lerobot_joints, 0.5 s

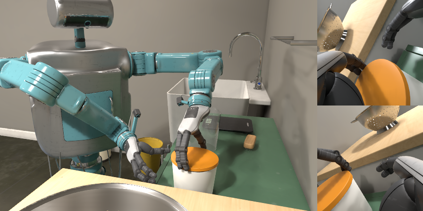R joints 107 -13 -130 100 -164 92 33, 549 114 869, 67 69 -29, 72 -70 0, 96, tips 15 -31 112, 21 124 112, 4 124 114. L joints 108 50 -98 100 86 -43 -11, 608 174 902, 25 7 -97, -50 86 -7, 96, tips 15 23 117, 21 -116 117, 4 -116 119. Torso joints 198. Camera 1095 -193 1231, -84 45 -29, 47 88 -1
{"right_j1.pos": 107.3, "right_j2.pos": -12.6, "right_j3.pos": -130.5, "right_j4.pos": 99.6, "right_j5.pos": -163.6, "right_j6.pos": 91.6, "right_j7.pos": 32.9, "right_grip.pos": 100, "right_thumb_x.pos": 15.0, "right_thumb_y.pos": -31.2, "right_thumb_z.pos": 111.8, "right_index_x.pos": 21.1, "right_index_y.pos": 124.0, "right_index_z.pos": 112.1, "right_middle_x.pos": 4.0, "right_middle_y.pos": 124.0, "right_middle_z.pos": 113.5, "left_j1.pos": 108.2, "left_j2.pos": 49.6, "left_j3.pos": -98.1, "left_j4.pos": 99.6, "left_j5.pos": 85.7, "left_j6.pos": -42.6, "left_j7.pos": -11.4, "left_grip.pos": 100, "left_thumb_x.pos": 14.6, "left_thumb_y.pos": 23.2, "left_thumb_z.pos": 117.2, "left_index_x.pos": 21.0, "left_index_y.pos": -115.9, "left_index_z.pos": 117.4, "left_middle_x.pos": 4.2, "left_middle_y.pos": -116.2, "left_middle_z.pos": 119.3, "t1.pos": 198.2}

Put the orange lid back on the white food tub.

{"right_j1.pos": 107.3, "right_j2.pos": -12.6, "right_j3.pos": -130.5, "right_j4.pos": 99.5, "right_j5.pos": -163.6, "right_j6.pos": 91.5, "right_j7.pos": 32.9, "right_grip.pos": 100, "right_thumb_x.pos": 14.9, "right_thumb_y.pos": -31.1, "right_thumb_z.pos": 111.9, "right_index_x.pos": 21.2, "right_index_y.pos": 124.5, "right_index_z.pos": 111.5, "right_middle_x.pos": 4.1, "right_middle_y.pos": 124.9, "right_middle_z.pos": 113.2, "left_j1.pos": 108.2, "left_j2.pos": 47.5, "left_j3.pos": -98.7, "left_j4.pos": 98.2, "left_j5.pos": 84.7, "left_j6.pos": -44.4, "left_j7.pos": -10.8, "left_grip.pos": 100, "left_thumb_x.pos": 14.7, "left_thumb_y.pos": 23.2, "left_thumb_z.pos": 117.2, "left_index_x.pos": 21.0, "left_index_y.pos": -115.9, "left_index_z.pos": 117.4, "left_middle_x.pos": 4.2, "left_middle_y.pos": -116.4, "left_middle_z.pos": 119.5, "t1.pos": 198.2}
